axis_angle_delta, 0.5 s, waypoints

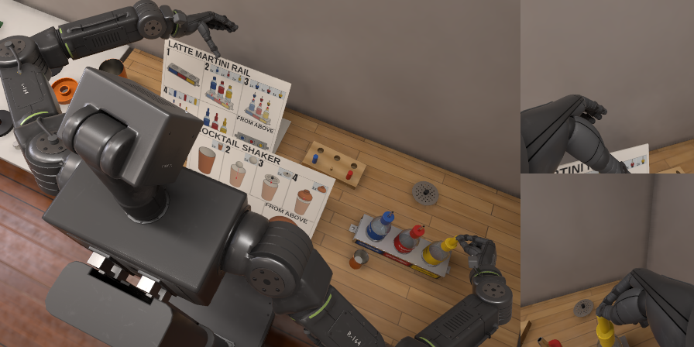R 382 -583 238, 42 59 -69, 81 -59 0, 0, tips 15 38 104, 15 44 105, 6 37 56, -8 34 51, -18 33 46. L 577 152 410, 1 -77 -64, -100 -1 -1, 81, tips 13 10 103, 18 -89 104, 3 -90 105, -11 -90 102, -23 -88 86. Base. Camera -84 -248 1243, 38 17 -91, 41 -91 0

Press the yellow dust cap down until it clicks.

right position: 0.0 0.0 -0.1; rotation: 0.04 1.00 0.01 0.5; gripper: 0.0; thumb: -0.1 1.3 -0.6; index: 0.2 -1.4 -0.7; middle: 0.0 0.0 -0.2; ring: 0.0 0.1 -0.2; little: 0.0 0.1 -0.2
left position: 0.1 0.0 0.0; rotation: 0.04 1.00 0.03 0.1; thumb: 0.0 0.0 0.0; little: -0.1 0.0 0.0
base: 0.0 0.0 0.0
